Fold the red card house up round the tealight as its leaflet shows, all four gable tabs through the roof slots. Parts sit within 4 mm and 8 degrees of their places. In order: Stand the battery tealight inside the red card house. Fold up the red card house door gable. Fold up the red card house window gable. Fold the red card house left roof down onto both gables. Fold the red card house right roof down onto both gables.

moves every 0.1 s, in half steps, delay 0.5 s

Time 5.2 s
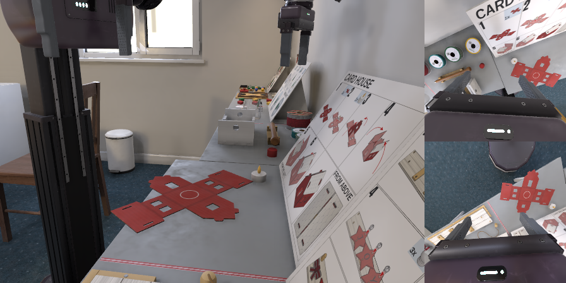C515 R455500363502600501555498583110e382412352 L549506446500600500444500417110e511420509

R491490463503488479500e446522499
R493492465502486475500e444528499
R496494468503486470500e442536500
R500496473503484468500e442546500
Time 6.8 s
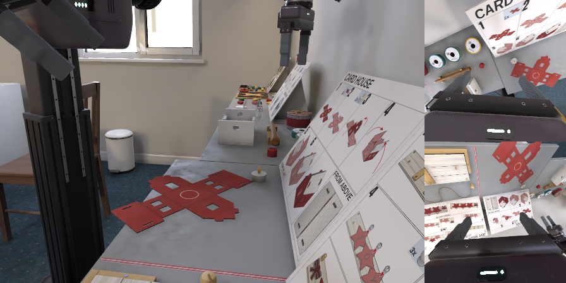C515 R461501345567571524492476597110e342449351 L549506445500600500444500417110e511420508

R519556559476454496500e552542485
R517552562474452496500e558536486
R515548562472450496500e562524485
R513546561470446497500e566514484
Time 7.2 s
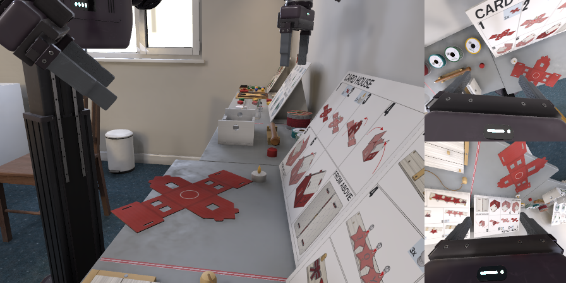C515 R465512353566569531465491593110e345460349 L549506445500600500444500417110e511420508

R509544555468446497500e568508485
R504540549468444497500e567502488
R498538542469444499500e565492488
R493536531469446499500e566486490
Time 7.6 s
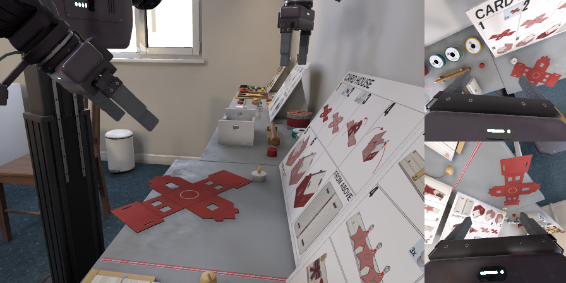C515 R470525365555573540434509575110e355469347 L549506445500600500444500417110e511420508

R491532521469446501500e564482492
R488528511467448502500e560476493
R485526499467450502500e552472495
R483522490470452503500e549472498
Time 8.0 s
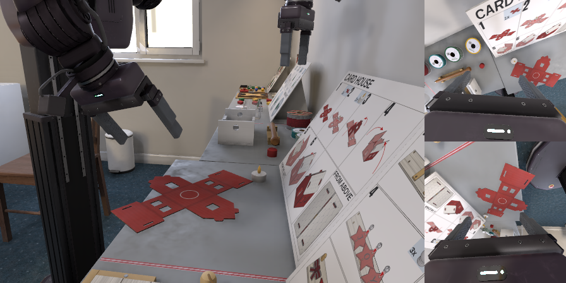C515 R472535377539582542410524536110e369470344 L549506445500600500444500417110e511420509

R481516482473456507500e549468500
R482512478475460506500e544472502
R485510473475464506500e540470503
R485506471477468506500e536472504
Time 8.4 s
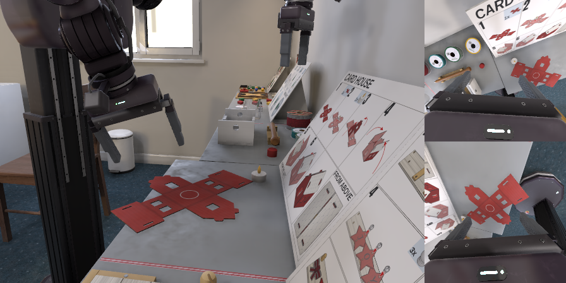C515 R470542380523592533404527491110e381466342 L549506445500600500444500417110e511420509

R487502470479472507500e532474504
R487500472483476506500e524474504
R488498476487480505500e519480503
R491498480489484505500e517486502
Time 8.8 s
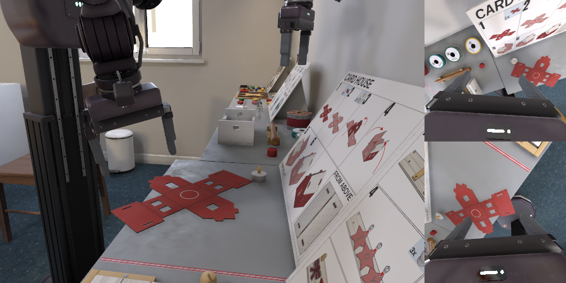C515 R466546376510598519412518455110e390459342 L549506445500600500444500417110e511420509

R492498483491488504500e515490502
R495498489494494501500e511490503
R497498497496498501500e508496500
hold
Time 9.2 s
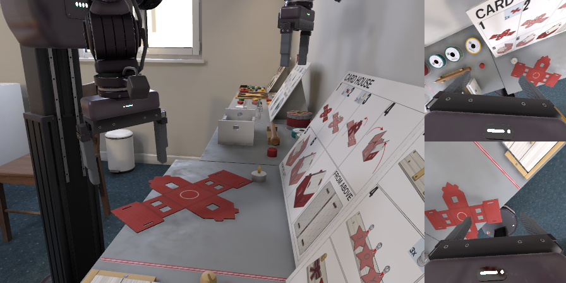C515 R464547369503600506423506436110e396453342 L549506445500600500444500417110e511420509

R499500502500500500500
hold
R498498500
R498498500500500500470 L496506499500500498460
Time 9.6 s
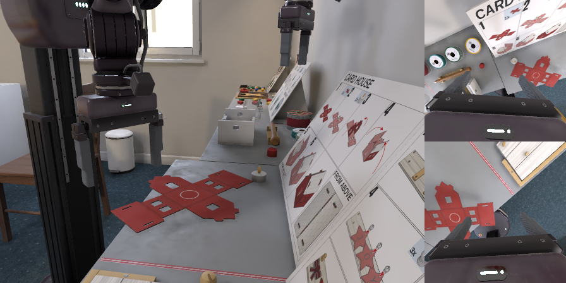C515 R463547365500600500428500431110e398450343 L549506445500600500444500417110e511420509

R499500502 L488520493498502499460
R497504503 L480542484495504497460
R497506503 L471566476494506493500
R498508500 L466582469494508491500
R498508500 L465584465491510490463e516552490
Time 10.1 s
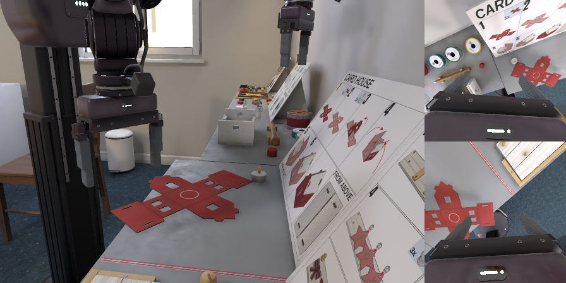C515 R463547365500600500428500430110e398450343 L549506445500600500444500417110e511419509

R498510500 L463584468491510490500e516556488
R499508502 L463584468492508492500e513552478
R499508502 L463584468492508492500e509544471
R496508501 L463584468491508490500e507546471
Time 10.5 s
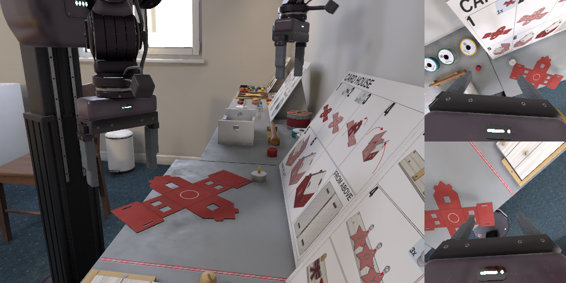C515 R463548366500600500428500430087e398451343 L545515442503600498442500419097e513424509

R498508500 L465582467491510490500e508564473
R499508502 L466580471492510492500
R499506502 L473568476494506493500
R499502502 L482544486497504495500
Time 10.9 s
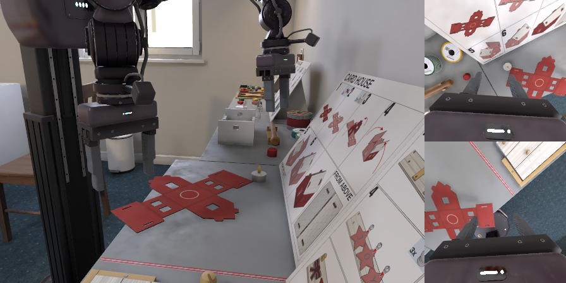C515 R463550366500600500428500430080e399452343 L538535434509599492436500423060e516435506

R499500502 L488522493497504497500e501526494
R499500502 L496508499
L499500502
hold
